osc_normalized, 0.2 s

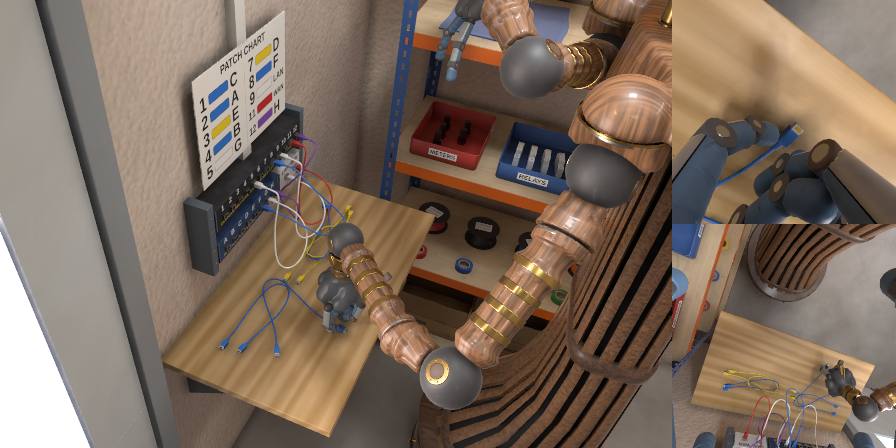R 357 -165 592, -19 14 -97, 43 90 5, 195, tips 0 -118 175, 118 0 175, 0 125 171, -125 0 171. L 536 249 29, -1 0 -100, -97 25 1, 0, tips 0 -21 147, 20 0 179, 0 24 104, -20 0 179. Base. Camera 266 1226 1254, 22 -72 -66, -94 -34 5

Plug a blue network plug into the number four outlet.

[0.000, 0.000, 0.000, 0.000, 0.000, 0.000, -1.00, 0.000, 0.000, 0.000, 0.000, 0.000, 0.000, 0.000, 0.000, 0.000, 0.000, 0.000, 0.000, 0.003, 0.006, -0.034, 0.004, 0.009, -0.001, 1.00, 0.000, -0.002, 0.012, 0.000, 0.000, 0.000, 0.000, 0.000, 0.000, 0.000, 0.000, 0.000, 0.000, 0.000, 0.000]
